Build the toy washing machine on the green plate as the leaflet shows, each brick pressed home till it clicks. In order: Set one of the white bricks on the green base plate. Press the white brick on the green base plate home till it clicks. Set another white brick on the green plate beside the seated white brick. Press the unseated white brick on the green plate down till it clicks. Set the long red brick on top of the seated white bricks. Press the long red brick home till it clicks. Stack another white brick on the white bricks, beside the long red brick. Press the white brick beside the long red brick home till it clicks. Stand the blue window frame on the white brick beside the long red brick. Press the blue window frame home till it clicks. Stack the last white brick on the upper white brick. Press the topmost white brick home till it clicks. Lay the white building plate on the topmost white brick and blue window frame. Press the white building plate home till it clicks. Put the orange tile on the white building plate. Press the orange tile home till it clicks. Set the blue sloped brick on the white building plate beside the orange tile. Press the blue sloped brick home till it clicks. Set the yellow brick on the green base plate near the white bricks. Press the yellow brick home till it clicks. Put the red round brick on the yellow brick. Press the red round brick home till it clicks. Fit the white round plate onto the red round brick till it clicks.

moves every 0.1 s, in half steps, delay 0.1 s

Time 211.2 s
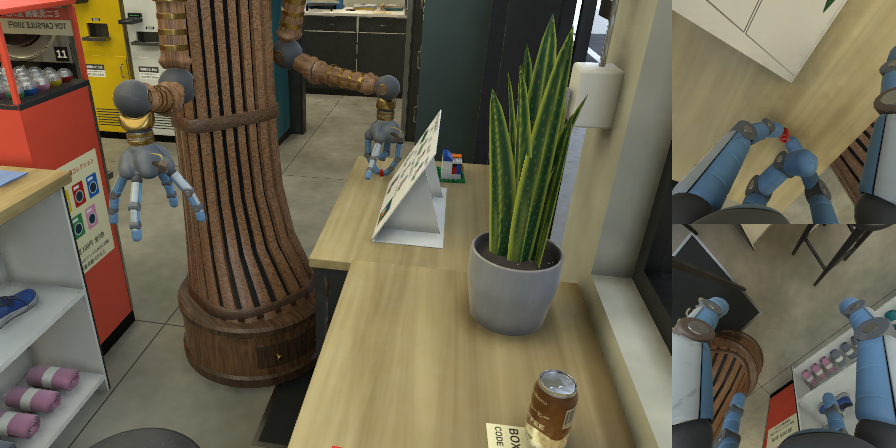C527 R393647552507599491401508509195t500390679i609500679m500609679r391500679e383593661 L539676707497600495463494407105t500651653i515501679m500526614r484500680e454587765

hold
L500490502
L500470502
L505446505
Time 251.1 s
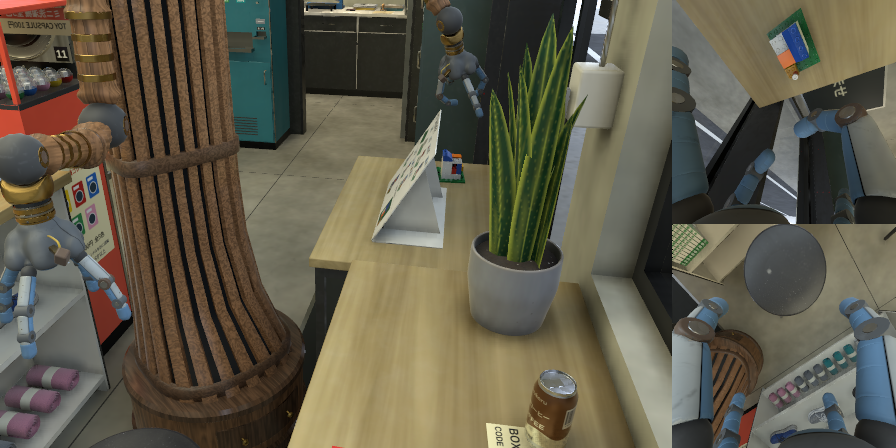C527 R381647453508599491400508505195t500390679i609500679m500609679r391500679e366593562 L608617721531593519407534488044t500531663i645500658m500468663r357500660e523475736

L494474499e503472495
Le502496498
hold
L498500502
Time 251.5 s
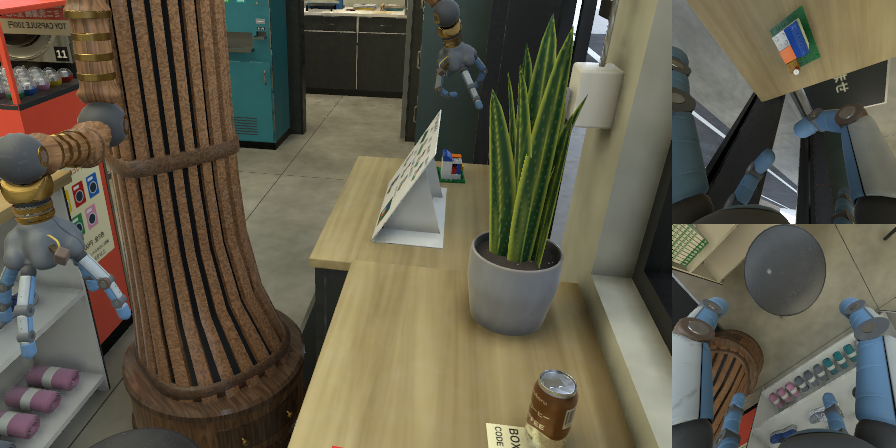C527 R381646453508599491400508505195t500390679i609500679m500609679r391500679e366593562 L607612721533592520407536488044t500531663i645500658m500468663r357500660e522467736

hold
hold
hold
L496496501
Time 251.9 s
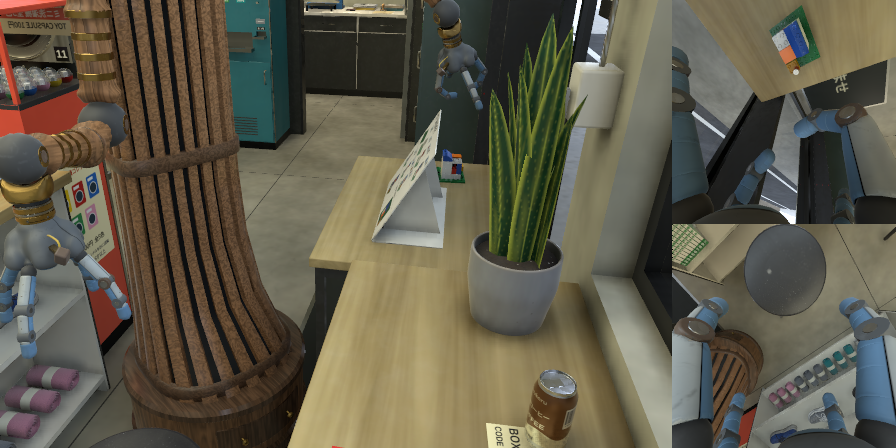C527 R381646453508599491400508505195t500390679i609500679m500609679r391500679e366593562 L607612721533592520407536488044t500531663i645500658m500468663r357500660e522467736

hold
hold
hold
hold
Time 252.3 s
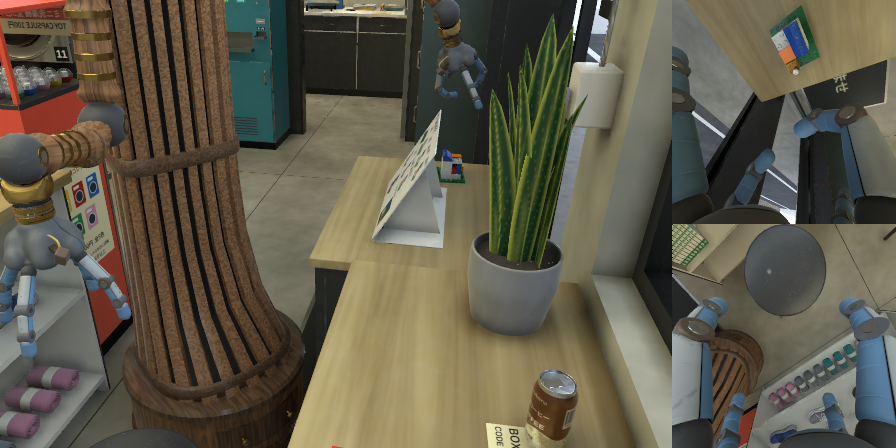C527 R381646453508599491400508505195t500390679i609500679m500609679r391500679e366593562 L607612721533592520407536488044t500531663i645500658m500468663r357500660e522467736

done
